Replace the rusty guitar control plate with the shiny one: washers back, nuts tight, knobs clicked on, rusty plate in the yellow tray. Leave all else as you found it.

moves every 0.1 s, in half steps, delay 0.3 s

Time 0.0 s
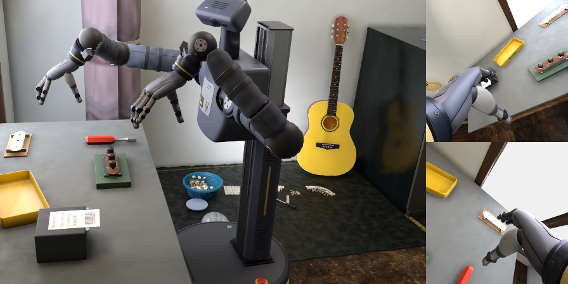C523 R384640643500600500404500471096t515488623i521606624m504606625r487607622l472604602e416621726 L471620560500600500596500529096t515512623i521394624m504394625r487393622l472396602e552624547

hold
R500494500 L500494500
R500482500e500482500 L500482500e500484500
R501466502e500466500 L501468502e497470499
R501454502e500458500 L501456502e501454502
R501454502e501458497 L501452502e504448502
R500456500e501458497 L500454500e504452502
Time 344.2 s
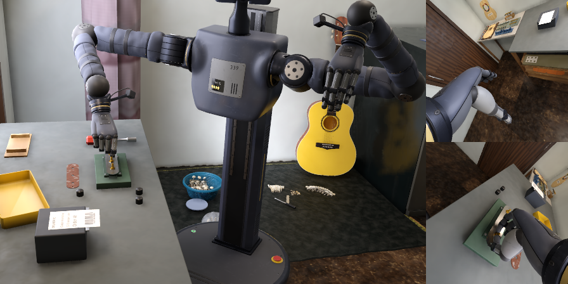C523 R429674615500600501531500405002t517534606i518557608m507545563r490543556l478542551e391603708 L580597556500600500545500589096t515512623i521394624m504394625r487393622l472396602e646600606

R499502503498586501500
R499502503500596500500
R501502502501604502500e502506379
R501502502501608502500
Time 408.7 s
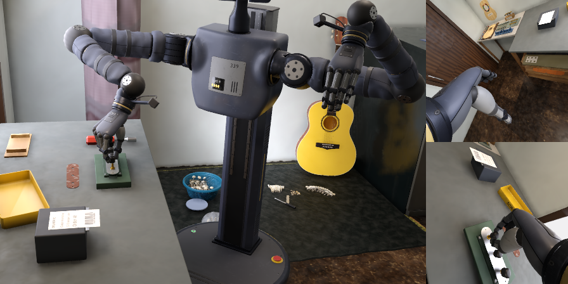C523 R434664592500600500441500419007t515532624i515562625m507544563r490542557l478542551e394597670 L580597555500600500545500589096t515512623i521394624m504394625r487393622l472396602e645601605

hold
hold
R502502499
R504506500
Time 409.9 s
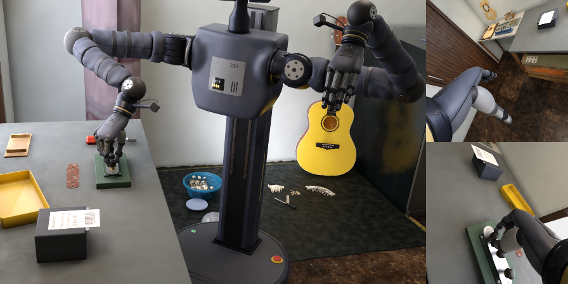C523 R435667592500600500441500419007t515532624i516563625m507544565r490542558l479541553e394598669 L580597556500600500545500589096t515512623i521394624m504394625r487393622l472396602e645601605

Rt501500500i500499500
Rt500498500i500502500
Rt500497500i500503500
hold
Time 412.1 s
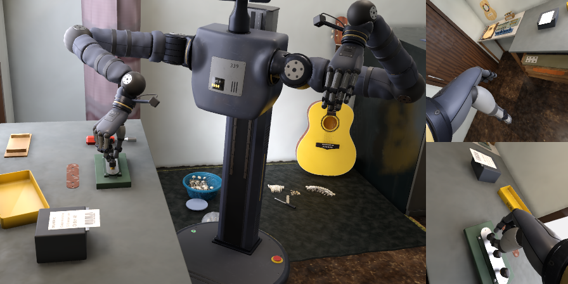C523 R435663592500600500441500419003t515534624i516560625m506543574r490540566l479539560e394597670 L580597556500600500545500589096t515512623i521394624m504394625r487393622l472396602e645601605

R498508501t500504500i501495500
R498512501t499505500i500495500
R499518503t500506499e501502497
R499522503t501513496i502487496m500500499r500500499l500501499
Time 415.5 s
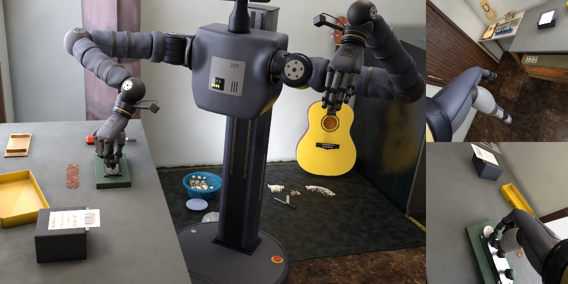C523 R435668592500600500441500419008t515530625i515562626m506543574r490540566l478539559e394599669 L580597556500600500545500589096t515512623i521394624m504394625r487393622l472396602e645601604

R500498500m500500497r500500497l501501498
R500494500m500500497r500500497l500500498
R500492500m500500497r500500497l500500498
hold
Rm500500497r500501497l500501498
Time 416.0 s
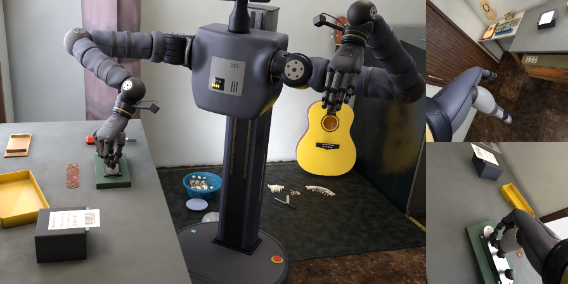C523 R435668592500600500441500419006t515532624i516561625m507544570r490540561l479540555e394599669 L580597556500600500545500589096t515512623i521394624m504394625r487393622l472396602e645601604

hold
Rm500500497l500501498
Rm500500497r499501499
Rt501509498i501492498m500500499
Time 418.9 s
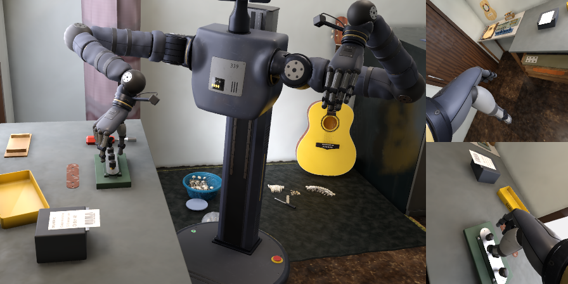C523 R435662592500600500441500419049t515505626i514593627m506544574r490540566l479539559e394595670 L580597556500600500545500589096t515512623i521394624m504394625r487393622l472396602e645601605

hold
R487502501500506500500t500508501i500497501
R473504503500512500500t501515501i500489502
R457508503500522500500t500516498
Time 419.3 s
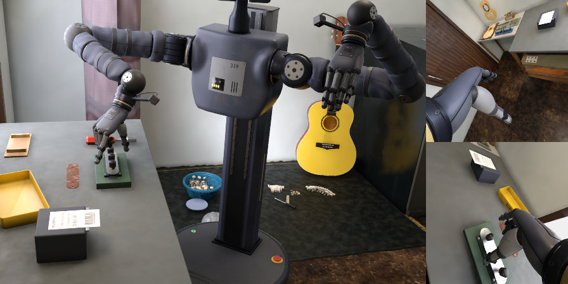C523 R435662592500600500441500419071t515489623i515605624m506544574r490540566l479539559e394595670 L580597556500600500545500589096t515512623i521394624m504394625r487393622l472396602e645601605

R444512505500530500500t500513493i500487498
R435514505500538500500t500512485i499490492
R430516506500542500500t501510485i500489487
R432520505500544500500t500505491i501489484e501506497
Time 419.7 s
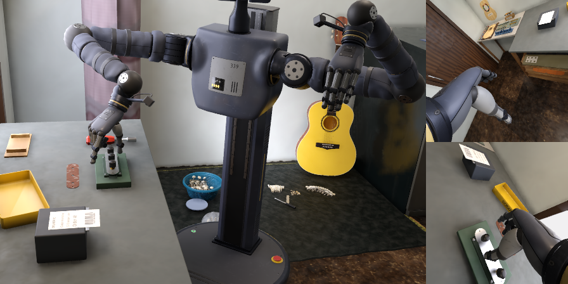C523 R429663593500600500434500425053t515502624i515596626m506544574r490540566l479539559e394596672 L580597556500600500545500589096t515512623i521394624m504394625r487393622l472396602e645601605

R434526504500542500500t500503497i501497498e501506494
R443532503501538502500t500508497i500495502m500500498r500500498l500500499
R455536504501534502500t500501500i500500499m501500500r500500499l500499500
R473532503498524501500t500505500i501492494m500500498r500500498l500500499
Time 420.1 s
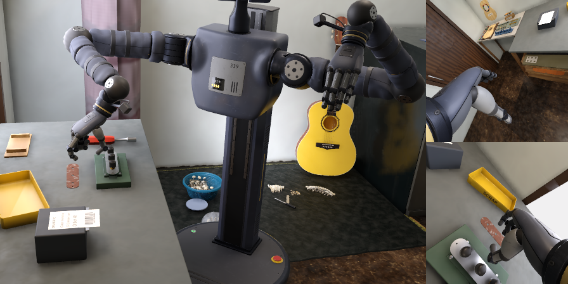C523 R414667594501600500414501449033t516515609i515581613m506544574r490540566l479539559e393599673 L580597556500600500545500589096t515512623i521394624m504394625r487393622l472396602e645601605

R488526500498516501500t500497500i500502496m500500501r500500501l500500501
R496516500t501502498i500501500
Rt501497499i500503498
Rt500498500
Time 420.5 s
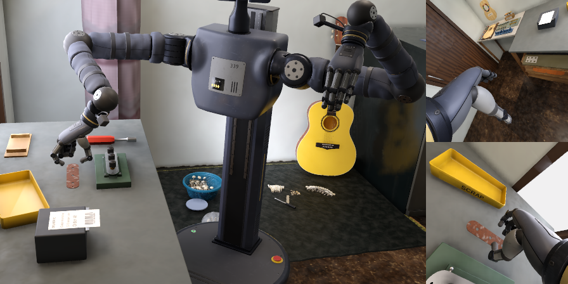C523 R404675594500600500404500474025t516519608i516575610m506544573r490540565l479539559e394603670 L580597555500600500545500589096t515512623i521394624m504394625r487393622l472396602e645601605

hold
hold
hold
hold
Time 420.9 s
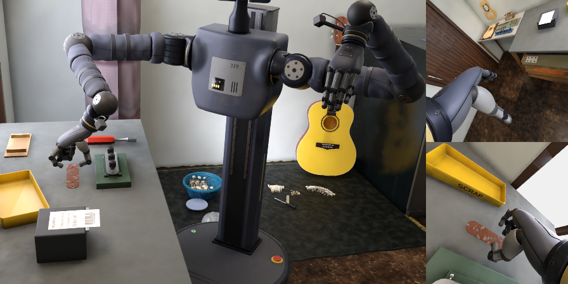C523 R404676595500600500403500475029t516517607i516578608m506544574r490540566l478539560e394603670 L580597556500600500545500589096t515512623i521394624m504394625r487393622l472396602e645601605

R502502503500502500500
R501506506
R500518504
R501528502
R500532500
R500528500
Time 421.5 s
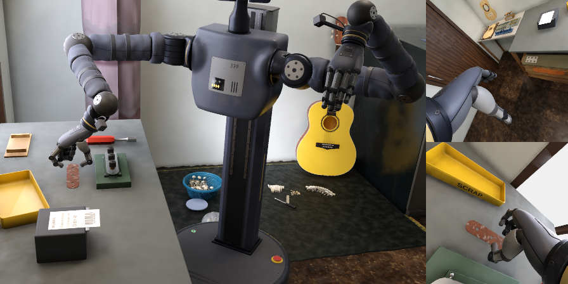C523 R404677595500600500403500476029t516517607i516578607m506544574r490540566l478539560e394603670 L580597556500600500545500589096t515512623i521394624m504394625r487393622l472396602e645601605

R500522500e501502494
R500514500
R500506500
R500504500
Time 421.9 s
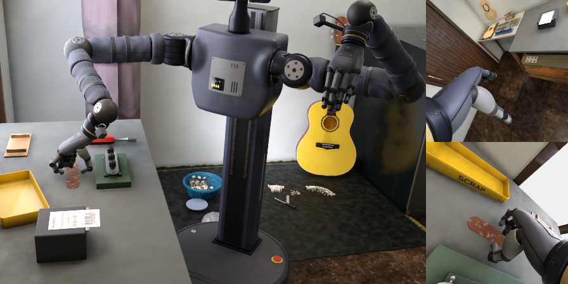C523 R404684595500600500403500476029t516517607i516578607m506544574r490540566l478539560e394606669 L580597555500600500545500589096t515512623i521394624m504394625r487393622l472396602e645601605

hold
hold
Rt501506499i500495500
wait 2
Ri501495500
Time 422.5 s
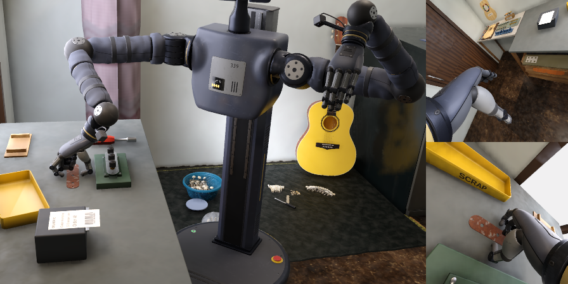C523 R404684595500600500403500476029t515517607i516578607m506544574r490540566l478539560e394606668 L580597556500600500545500589096t515512623i521394624m504394625r487393622l472396602e645601604

Ri500496501
Rt500499501i500496501
Rt500496501i501496501
Ri501495500
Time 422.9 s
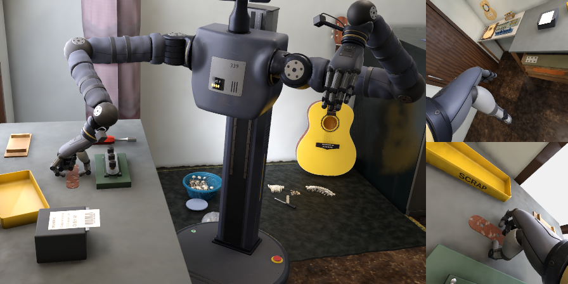C523 R404685595500600499403500476021t516522606i517573607m506544574r490540566l478539560e394606668 L580597556500600500545500589096t515512623i521394624m504394625r487393622l472396602e645601604

hold
Rt500498500i500495500
Rt500502500i500499500
Rt500506499i500498499m500500498r500500498l500500498
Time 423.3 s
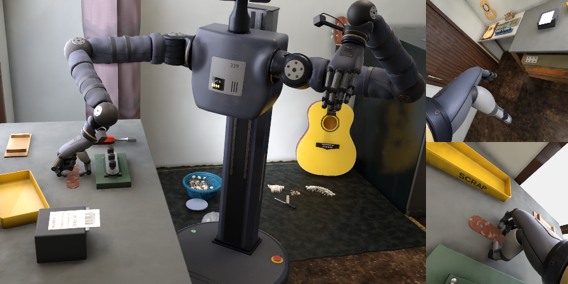C523 R404685595500600499403500476020t516520607i518568607m506544574r490540566l478539560e394606668 L580597556500600500545500589096t515512623i521394624m504394625r487393622l472396602e645601605

Rt501508498i501497498m500500497r500500497l501500497
Rt501506498i501495498m500500497
R498500501t500504498m500500497r500500497l501501497
R498496501m500500497r500500497
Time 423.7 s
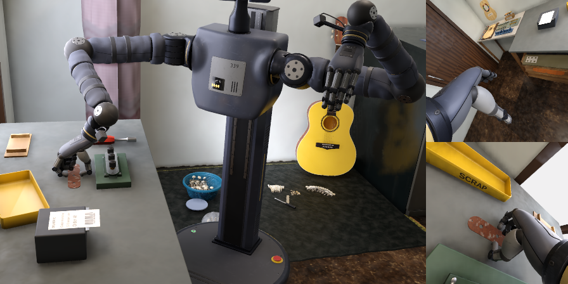C523 R404685595500600500403500476020t516520607i517567608m506544574r490540566l478539559e394606668 L580597556500600500545500589096t515512623i521394624m504394625r487393622l472396602e645601605

R498490501
R500484500m500500497r500500497l500500498
R500480500
R500476500m500500497r500501497l500500498
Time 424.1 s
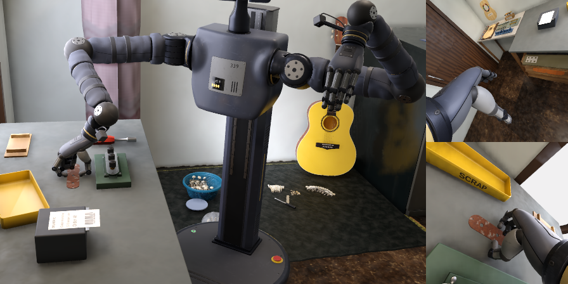C523 R404684595500600500403500476019t517522607i518569608m506544570r490540562l479540556e394606669 L580597556500600500545500589096t515512623i521394624m504394625r487393622l472396602e645601605

R500480500
Rm500500497r500501498l500501498
hold
hold
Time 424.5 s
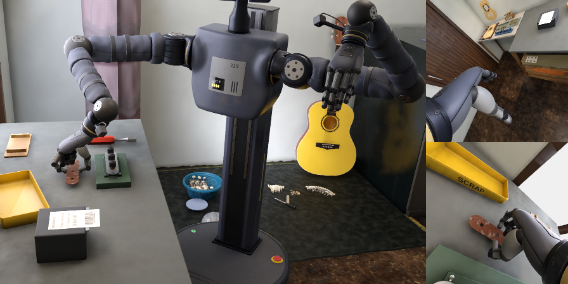C523 R404680595500600500403500476019t517523607i518569608m506544566r490540559l479540553e394604670 L580597556500600500545500589096t515512623i521394624m504394625r487393622l472396602e645601605

R497482495500494500500m500501498r499501499l500501499
R490464485500486500500
R474462459500476500500
R458470434500466500500t499503498r500502499e504484491
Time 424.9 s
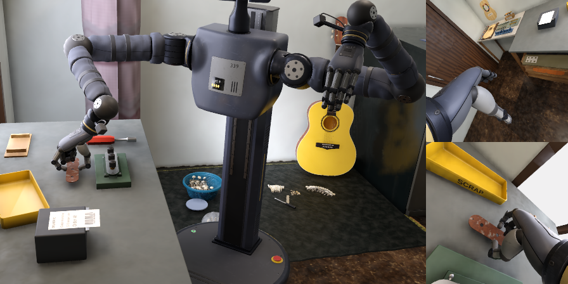C523 R404679595500600500403500476019t517523607i518569608m506544564r490541557l478541552e394604670 L580597555500600500545500589096t515512623i521394624m504394625r487393622l472396602e645601605

R451482418500458500500e508488479
R446494414500456500500e509500473
R445498412500454500500e512506466
R445498412498454501500e515512460
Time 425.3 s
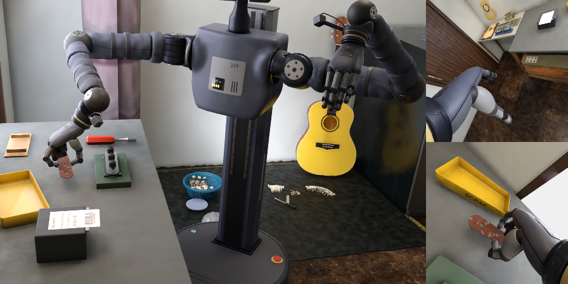C523 R399672587500600500409500459019t517523607i518569608m506545562r490542556l478542551e394601670 L580597556500600500545500589096t515512623i521394624m504394625r487393622l472396602e645601604

R446500414497458499500e521516454
R451500418497462499500e526520444
R462498436498472501500
R473500458498482501500
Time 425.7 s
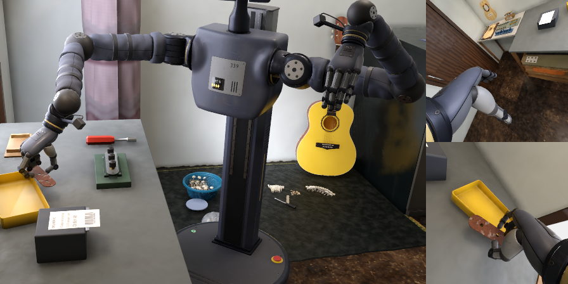C523 R386671567500600501428501431019t517523607i518569608m506545562r490543556l478542551e397602662 L580597556500600500545500589096t515512623i521394624m504394625r487393622l472396602e645601604

R486502478
R496500493498498501500
R500500500
hold
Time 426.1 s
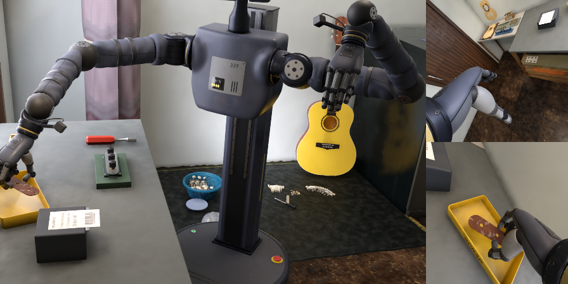C523 R377671552501600500445501416019t517523607i518569608m506545562r490543556l478542551e403607651 L580597555500600500545500589096t515512623i521394624m504394625r487393622l472396602e645601604

hold
hold
hold
R503500501500498500500
R506504501500496500500t498503499i501493497
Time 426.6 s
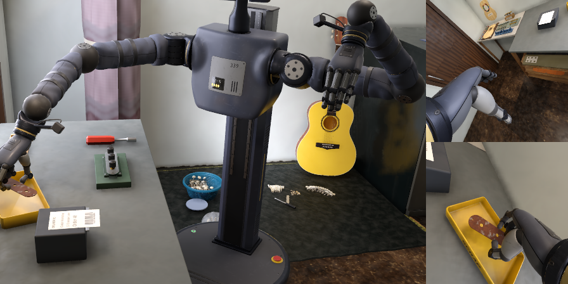C523 R377671552500600500446500416019t517523607i518569608m506545562r490543556l478542551e403607651 L580597555500600500545500589096t515512623i521394624m504394625r487393622l472396602e645601604

R504518502
R501530502
R500534500
R500532500
R500528500
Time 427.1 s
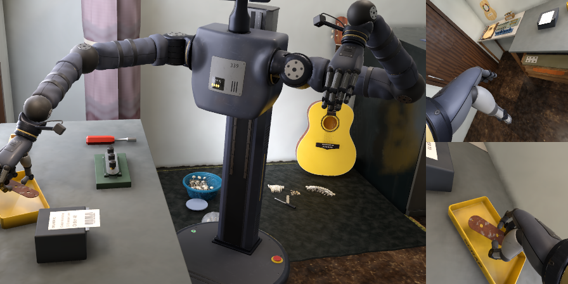C523 R378673552500600500447500415019t516523607i518569608m506545562r490543556l478542551e403608651 L580597556500600500545500589096t515512623i521394624m504394625r487393622l472396602e645601604

R500524500
R500518500
R500512500
hold
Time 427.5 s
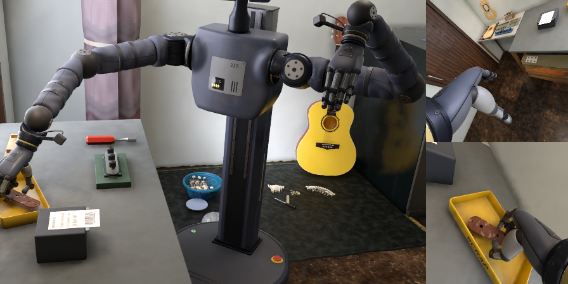C523 R378680552500600500447500415019t516522608i518568608m506545562r490543556l478542551e403612650 L580597555500600500545500589096t515512623i521394624m504394625r487393622l472396602e645601604

hold
R500500500
hold
Rt500502498i501494498
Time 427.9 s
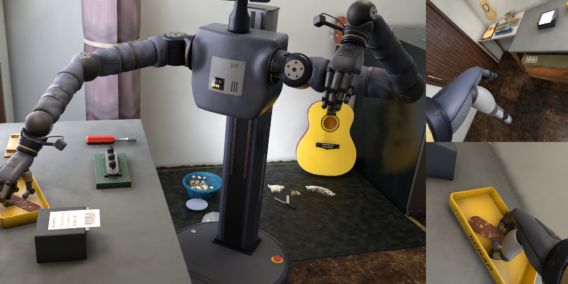C523 R378683552500600500447500415019t516522608i518568608m506545562r490543556l478542551e404613649 L580597555500600500545500589096t515512623i521394624m504394625r487393622l472396602e645601604

Rt500501499i500498499
Rt500499500i500501500
Rt500498500i500502500
Rt500496500i500504500
Rt500498500i499505500m500499502r500499502l500499501
Rt500499500
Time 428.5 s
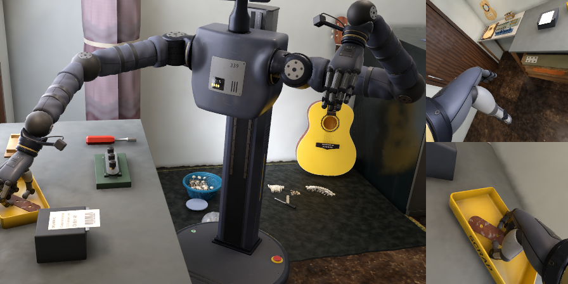C523 R378683552500600500447500415020t516522607i518569608m506545562r490543556l478542551e404613649 L580597556500600500545500589096t515512623i521394624m504394625r487393622l472396602e645601604

hold
R500498500m500500501l500500501
R500488500
R501476502m500500504r500500502l501500501
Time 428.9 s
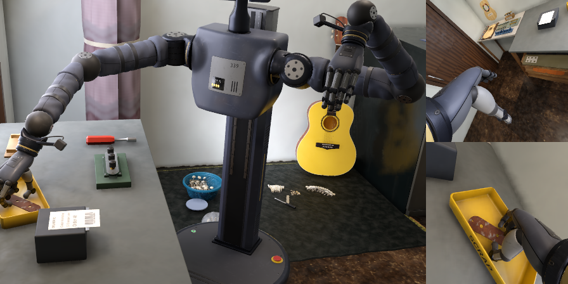C523 R378683552500600500447500415025t516519607i517574608m506544564r490542557l478541552e404613649 L580597556500600500545500589096t515512623i521394624m504394625r487393622l472396602e645601604

R501466502m500500506r500500503l500500502e494476506
R500460500t501501499m500500506r500498506l501498504e496472505
R500456500i500499500m500500506l500499503
R500452500r500500502
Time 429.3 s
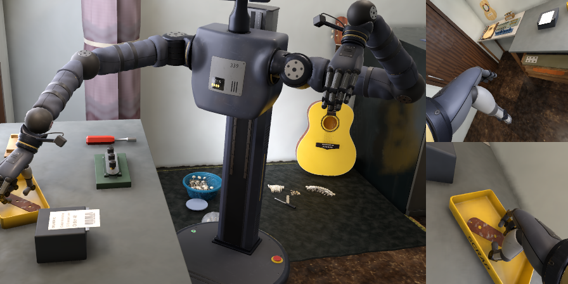C523 R378680552500600500447500415025t516519607i517574608m506544566r490542559l478541553e403612650 L580597555500600500545500589096t515512623i521394624m504394625r487393622l472396602e645601604

R502446503500494500500r500500502l500500502
R506438510500486500500m500500501r500500502
R516430525500480500500
R527426542500474500500l501500502
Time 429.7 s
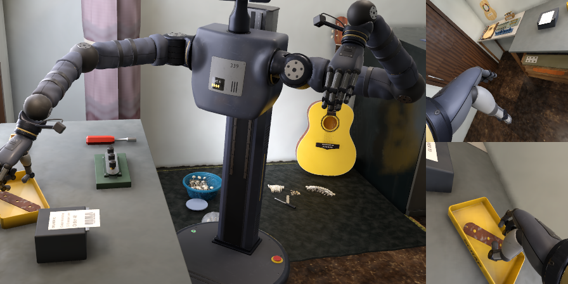C523 R378670552500600500448500415023t517520606i517573608m506544573r490541563l478540556e402607651 L580597555500600500545500589096t515512623i521394624m504394625r487393622l472396602e645601604

R536434558500472500500e470466573
R544448567502470499500e473470578
R546456570502472499500
R544460567502476499500
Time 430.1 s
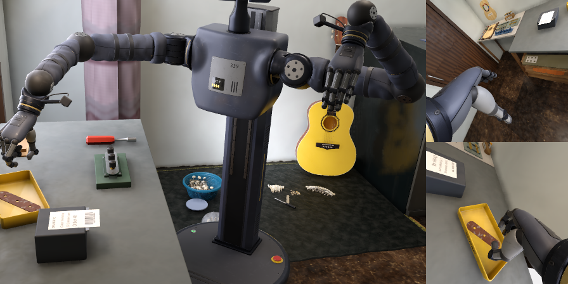C523 R384653561499600499465499406023t517520606i517573608m506544574r490541565l479539559e396598664 L580597555500600500545500589096t515512623i521394624m504394625r487393622l472396602e645601604

R536470553501482497500
R525482536501488497500
R512492519502494499500
hold
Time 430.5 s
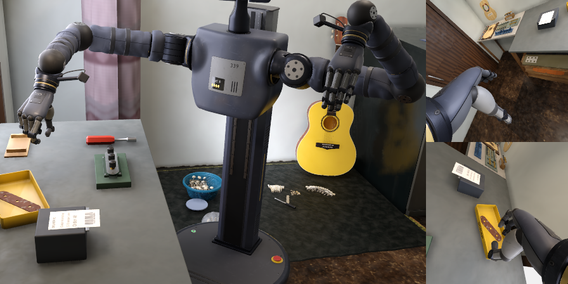C523 R392644574499600500481500402023t517520606i517573608m506544574r490541566l479540559e393596676 L580597556500600500545500589096t515512623i521394624m504394625r487393622l472396602e645601604

hold
hold
R500500500
hold
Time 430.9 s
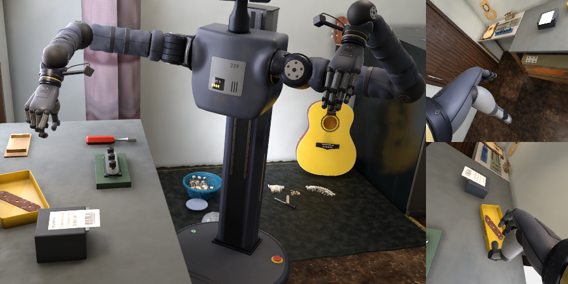C523 R394643577500600500485500401023t517520606i517573608m506544574r490541566l479540559e392596681 L580597555500600500545500589096t515512623i521394624m504394625r487393622l472396602e645601604

hold
hold
hold
hold
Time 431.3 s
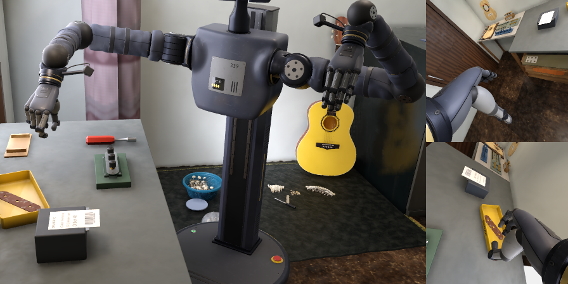C523 R394643577500600500485500401023t517520606i517573608m506544574r490541566l479540559e392596681 L580597556500600500545500589096t515512623i521394624m504394625r487393622l472396602e645601604

hold
hold
hold
hold
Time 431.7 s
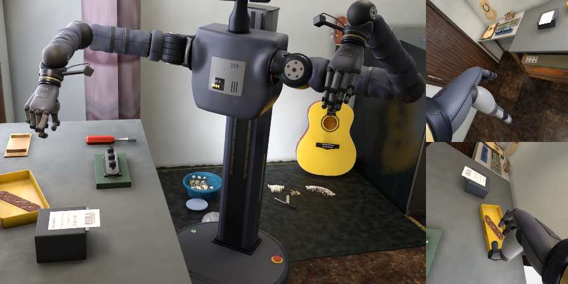C523 R394643577500600500485500401023t517520606i517573608m506544574r490541566l479540559e392596681 L580597556500600500545500589096t515512623i521394624m504394625r487393622l472396602e645601604

done
